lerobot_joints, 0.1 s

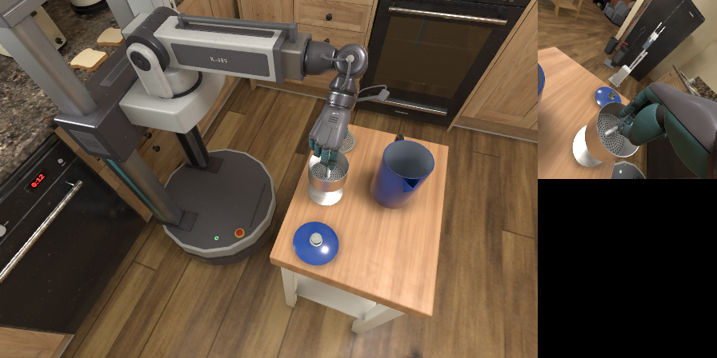R joints 3 92 28 -44 -95 92, 552 -165 951, -1 -12 -99, -15 -98 12, 5, tips 16 39 122, 24 61 123, 6 55 123, -8 29 71, -17 31 64. Torso joints 616. Camera 571 -605 1550, -22 50 -84, 96 29 -8
{"j1.pos": 3.4, "j2.pos": 92.3, "j3.pos": 27.8, "j4.pos": -43.9, "j5.pos": -94.9, "j6.pos": 92.3, "grip.pos": 5, "thumb_x.pos": 15.6, "thumb_y.pos": 38.6, "thumb_z.pos": 121.7, "index_x.pos": 23.6, "index_y.pos": 61.1, "index_z.pos": 122.6, "middle_x.pos": 6.3, "middle_y.pos": 55.5, "middle_z.pos": 123.0, "ring_x.pos": -7.9, "ring_y.pos": 29.5, "ring_z.pos": 71.2, "little_x.pos": -17.5, "little_y.pos": 31.2, "little_z.pos": 63.9, "t1.pos": 615.9}

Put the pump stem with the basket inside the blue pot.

{"j1.pos": 3.4, "j2.pos": 94.2, "j3.pos": 26.7, "j4.pos": -44.0, "j5.pos": -95.9, "j6.pos": 90.7, "grip.pos": 0, "thumb_x.pos": 14.7, "thumb_y.pos": 42.6, "thumb_z.pos": 120.5, "index_x.pos": 23.6, "index_y.pos": 61.5, "index_z.pos": 122.9, "middle_x.pos": 6.1, "middle_y.pos": 52.1, "middle_z.pos": 121.7, "ring_x.pos": -8.1, "ring_y.pos": 29.5, "ring_z.pos": 70.9, "little_x.pos": -17.0, "little_y.pos": 30.9, "little_z.pos": 64.7, "t1.pos": 616.0}
